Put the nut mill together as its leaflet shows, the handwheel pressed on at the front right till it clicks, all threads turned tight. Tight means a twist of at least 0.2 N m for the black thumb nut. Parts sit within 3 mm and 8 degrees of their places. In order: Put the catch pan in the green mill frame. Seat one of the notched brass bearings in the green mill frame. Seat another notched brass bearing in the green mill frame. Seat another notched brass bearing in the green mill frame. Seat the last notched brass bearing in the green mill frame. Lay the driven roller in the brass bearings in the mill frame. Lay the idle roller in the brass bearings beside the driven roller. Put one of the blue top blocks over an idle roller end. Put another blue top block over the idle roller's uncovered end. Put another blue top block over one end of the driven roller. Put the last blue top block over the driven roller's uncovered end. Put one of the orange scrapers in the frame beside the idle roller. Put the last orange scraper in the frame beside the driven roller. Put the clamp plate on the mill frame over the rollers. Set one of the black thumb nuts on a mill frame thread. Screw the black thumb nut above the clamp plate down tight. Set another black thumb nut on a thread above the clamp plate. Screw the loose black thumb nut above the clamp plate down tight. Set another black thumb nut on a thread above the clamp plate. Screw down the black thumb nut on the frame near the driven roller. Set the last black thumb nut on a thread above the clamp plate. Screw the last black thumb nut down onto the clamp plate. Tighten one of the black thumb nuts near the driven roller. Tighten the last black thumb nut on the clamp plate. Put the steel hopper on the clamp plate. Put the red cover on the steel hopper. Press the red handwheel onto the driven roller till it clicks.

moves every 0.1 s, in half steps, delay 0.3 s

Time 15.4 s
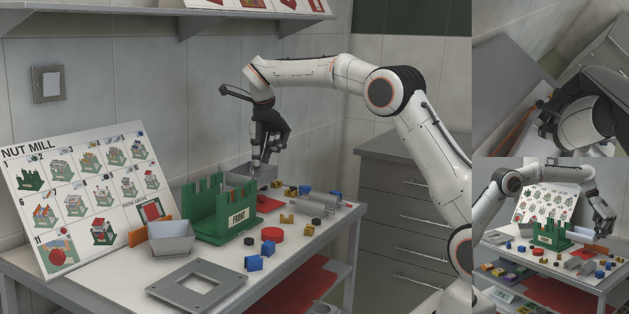C516 R519603598491598483540519590000t523557677i534576678m511574677r486561579l469559572e583532497

R490498486499496497500
R487496489
R486498491500502500500
R496498488499506502500
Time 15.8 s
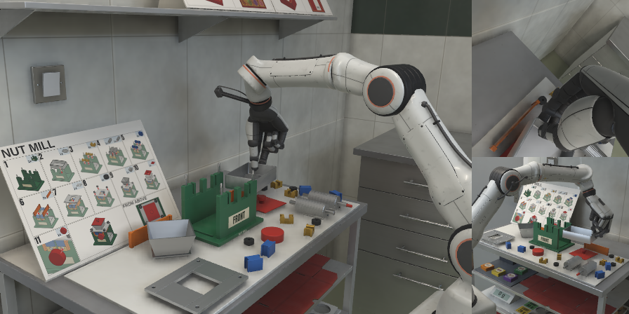C516 R517603594494598483537518591000t523557677i534576678m511574677r486561579l469559572e582532495

R507498481497512501500
R510496472498516499500t501540481i497486494
R506496460500518500500
R492498440500516500500
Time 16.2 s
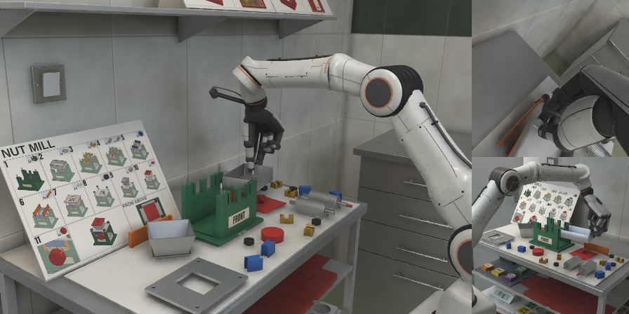C516 R515604592494598483539518590000t523557677i534575678m511574677r486561579l469559572e582531494

R476500425498512499500
R460502422498508499500
R451508423
R450524427
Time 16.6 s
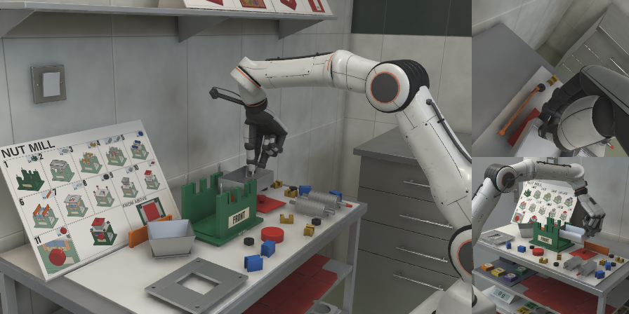C516 R515603582492599485550517585000t523557677i534575678m511574677r486561579l469559572e582528488

R454540432
R463552444
R474554459
R487546478
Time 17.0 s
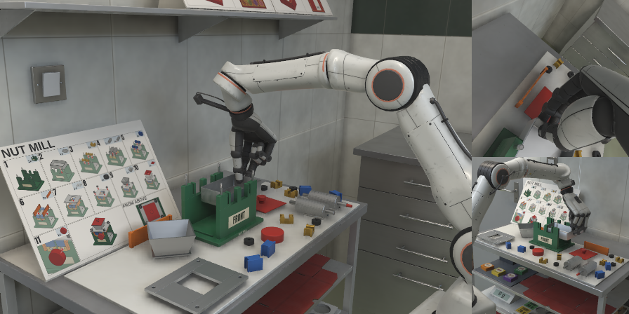C516 R504607566492599485552517584000t523557677i534575677m511574677r486561579l469559572e579527483

R496532492
R504512501
R509502505
hold
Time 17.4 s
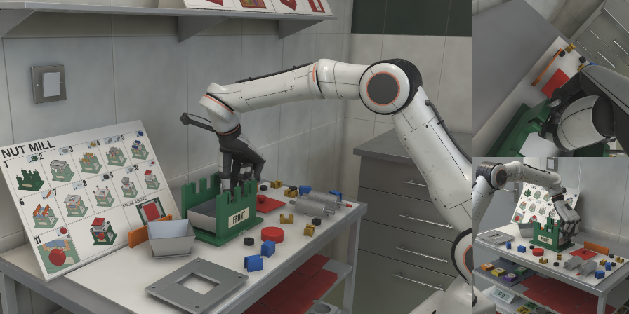C516 R499619559492599485552517584000t523557677i534575677m511574677r486561579l469559572e576529482

R506502502i497487495m497483491
R504502501
hold
Rt500531487i497491496m495485492
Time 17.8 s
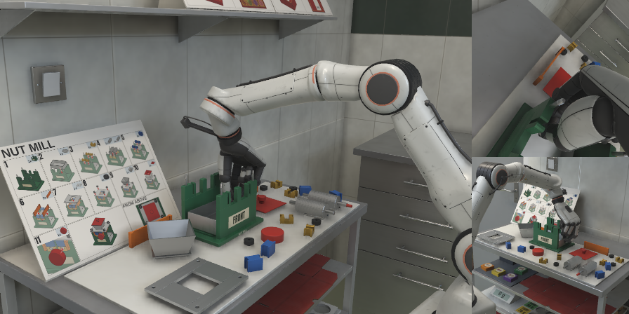C516 R499619559492598485552517584000t523557677i534575677m511574677r486561579l469559572e576528482

Rt499511497i499497499m498495498
Rt500499500i500501500m500501500
Rt500499500i500501500
Rt500499499i500502500m501502500
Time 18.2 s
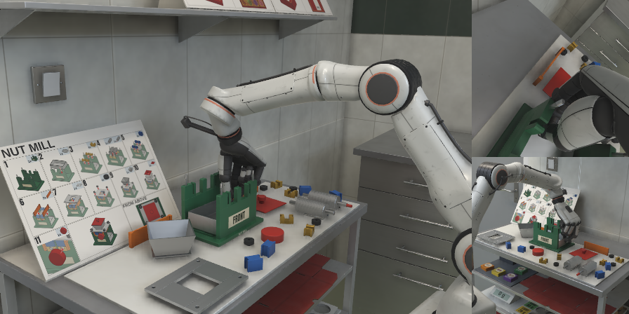C516 R500619560492598485552517584000t523556677i534575677m512574677r486561579l469559572e576528482

Rt500499499i500503500m500503500
Rt500496499i500506500m500508500r500499502l500499502
Rt499493499i500508500m498509500
Rt498495500i500505500r500497508l501497507
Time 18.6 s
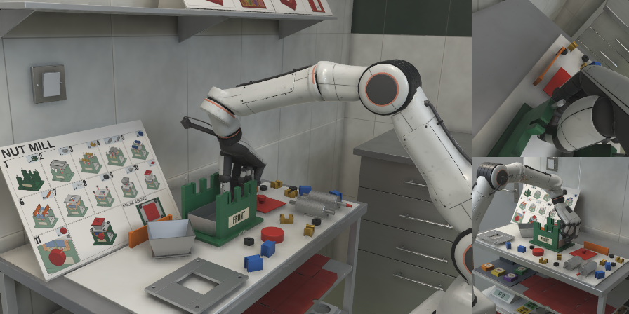C516 R500620560492598484552518584002t523553677i534577678m513576678r486561579l469559572e576529482

Rt499498500m497503500r500498505l501498505
R503496499i499500500r500498509l501497505
R503484499t500501500r500499507l501498504
R503472499r500499506
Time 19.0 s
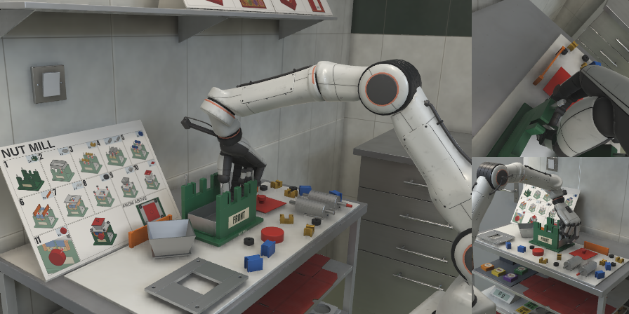C516 R500620560492598484552518584016t522547676i534584677m511585677r486559584l469557577e576528482

R502466501l501500503
R502470501r500500502
R502482501l500501502
R503494499
